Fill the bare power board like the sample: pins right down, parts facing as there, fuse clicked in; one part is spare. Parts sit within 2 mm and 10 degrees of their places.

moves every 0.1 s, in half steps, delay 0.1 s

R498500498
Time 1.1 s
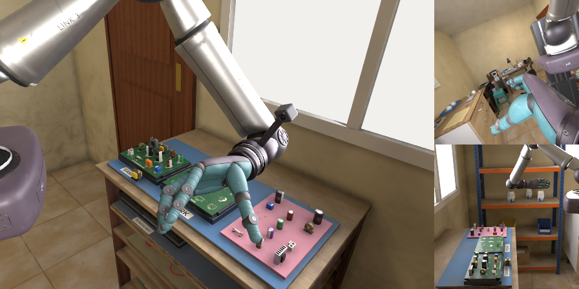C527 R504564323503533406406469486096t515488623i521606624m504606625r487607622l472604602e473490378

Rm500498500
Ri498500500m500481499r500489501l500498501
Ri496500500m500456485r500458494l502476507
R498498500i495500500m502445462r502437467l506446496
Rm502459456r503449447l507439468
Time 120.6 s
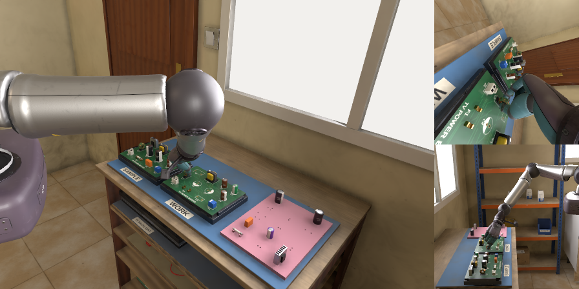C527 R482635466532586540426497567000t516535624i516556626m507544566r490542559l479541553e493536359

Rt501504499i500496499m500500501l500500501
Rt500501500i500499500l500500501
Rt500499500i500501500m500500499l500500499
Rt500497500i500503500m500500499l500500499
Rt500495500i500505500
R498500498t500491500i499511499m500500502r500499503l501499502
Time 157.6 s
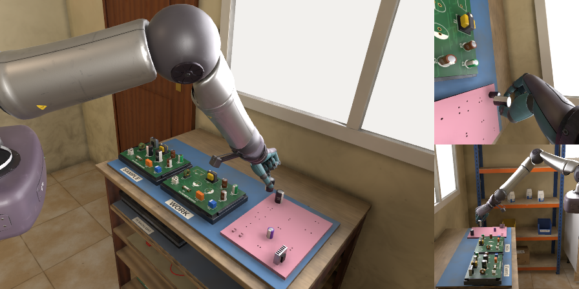C527 R542620437552585499501500600010t515529624i515564625m507545563r490542556l478542551e490514350

R379498537502448500500
R379500537500448500500
R381498537500448500500
R381500537500448500500
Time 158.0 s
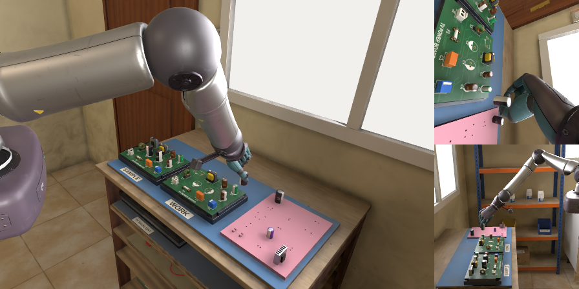C527 R523620443550585514472500596010t515529624i515564625m507545563r490542556l478542551e490515347

R381498539500448500500
R381500539500448502500
R383502538500450500500
R392516534500452502500e501506533
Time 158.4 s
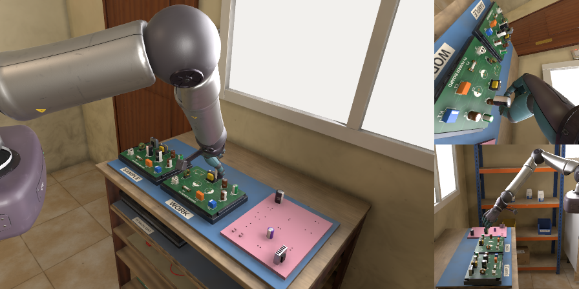C527 R504620450544585528446500584010t515529624i515564625m507545563r490542556l478542551e490514350

R406532528502454500500e504522536
R435546518502462502500e509540535
R463552510502470500500e510544521
R485540503e508538510
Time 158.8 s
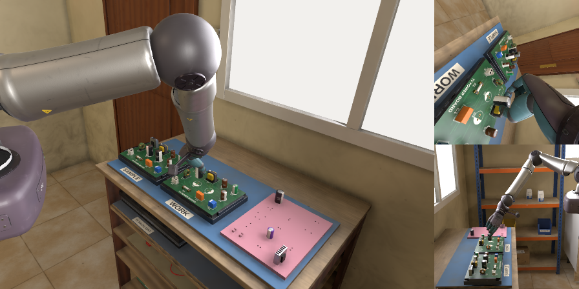C527 R492626455536585537429500570010t515529624i515564625m507545563r490542556l478542551e491519355

R494524499500490500500e505524505
hold
hold
hold
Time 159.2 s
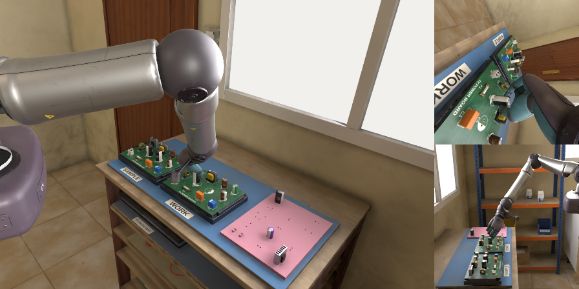C527 R491629455535585539426500567010t515529624i515564625m507545563r490542556l478542551e492522356

hold
R500500500500504500500
R500500500500508500500t502510498r500501499
R500502502
R501504504
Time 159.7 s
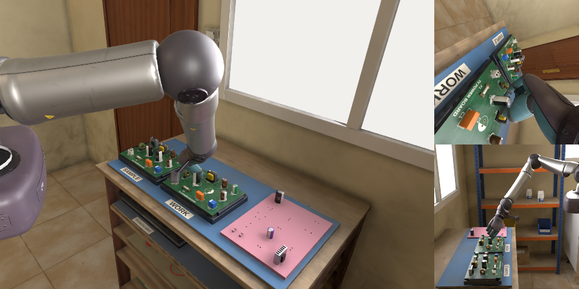C527 R491630455536585538428500569010t516529624i515564625m507545563r490543556l478542551e492522355

R501504506
R501504506
R500504502
R498504498
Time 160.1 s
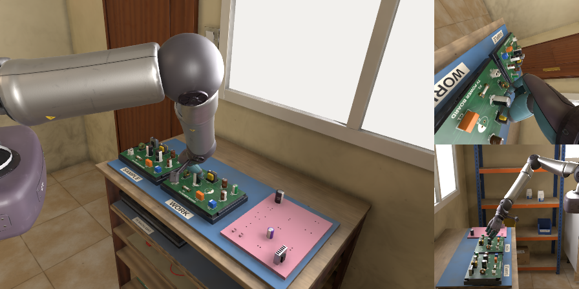C527 R492631456536585538428500570010t516529624i515564625m507545563r490543556l478542551e492523357

R499504496
hold
hold
hold
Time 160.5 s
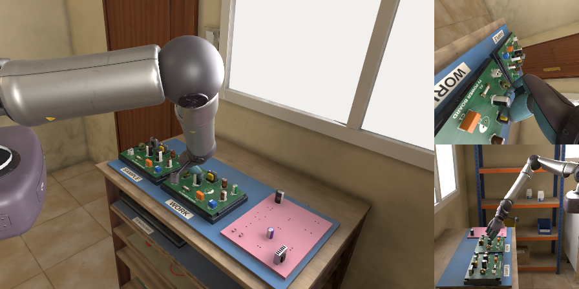C527 R492631456536585538428500570010t516529624i515564625m507545563r490543556l478542551e492524356

hold
R498502498
R498504498
R498506498
R498506498
hold
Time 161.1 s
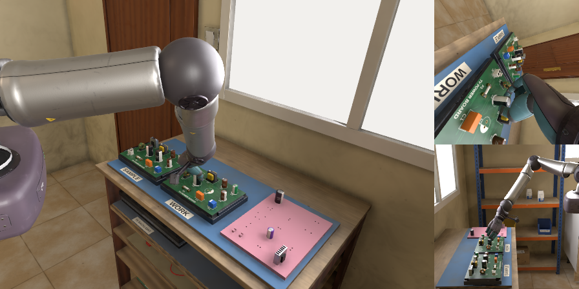C527 R492632456536585538428500570010t516529624i515564625m507545563r490543556l478542551e492525356

hold
hold
Rt501505499i501495499
Rt501500500i500499500
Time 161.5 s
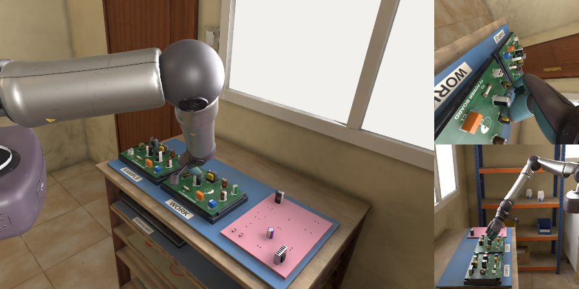C527 R492633456536585538428500570010t515529624i515564625m507545563r490543556l478542551e492525356

Rt500498500i500502500
Rt500496500i500504500
R498500498t500496500i500504500
Rt500496500m500500501r500500501
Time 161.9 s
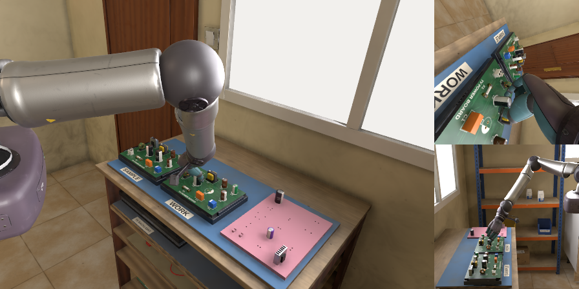C527 R492633456536585538428500570016t515525624i515568625m507545563r490543556l478542551e492525356

Ri500502500m500499505r500499502l500499501
Rt500498500m500500506r500498506l501498505
R498486500i500501500m500500506r500499504l500499504
R498468498i500501500m499500506r500499506l501499506
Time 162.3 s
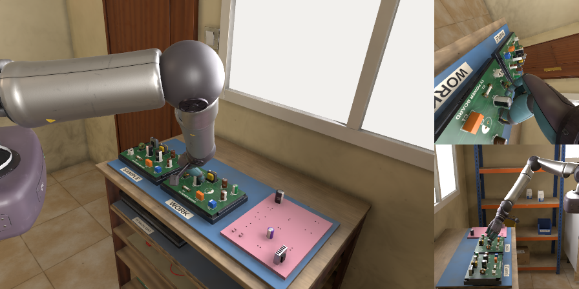C527 R491633456536585538428500570019t515523624i515570625m507544569r490541560l478540554e492525356

R498440498m499500502r500499505
R501418496m500500502l501499504
R517418477m500500502r500500502l500500502
R544442442r500500501l500500501
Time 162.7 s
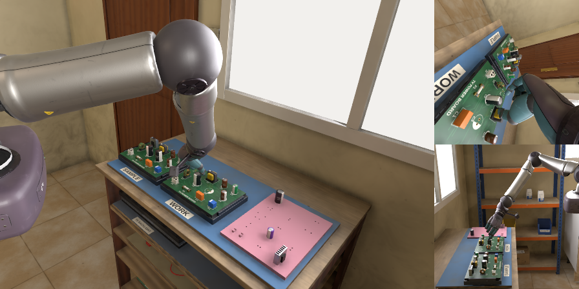C527 R492622455536585538428500569020t515523624i515571625m506544572r490540565l479539559e490515355

R569470409
R584488389m500500501e493486419
R589496383e493490423
R591498383
